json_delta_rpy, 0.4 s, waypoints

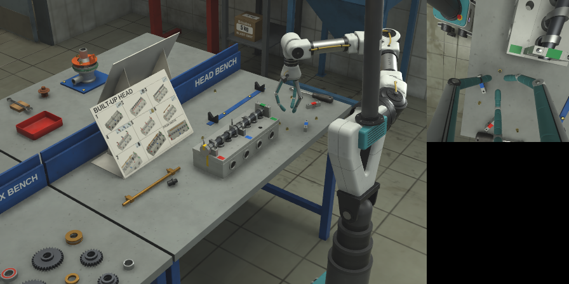R 538 -312 105, -5 2 -100, 97 -22 -5, 34, tips 0 -24 200, 20 12 200, -21 12 199. Base. Camera -776 1517 1388, 58 -60 -54, -73 -69 -2

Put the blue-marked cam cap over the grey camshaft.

{"arm": {"position": {"x": -39.2, "y": -47.2, "z": -43.3}, "rotation": {"roll": -0.2, "pitch": 2.6, "yaw": 38.5}, "thumb": {"thumb_x": 0.0, "thumb_y": -0.1, "thumb_z": 0.1}, "index": {"index_x": -0.2, "index_y": 0.0, "index_z": 0.0}, "middle": {"middle_x": 0.8, "middle_y": -0.4, "middle_z": 0.0}}, "base": {"forward": 0.0, "left": -0.1, "turn_left": 0.0}}
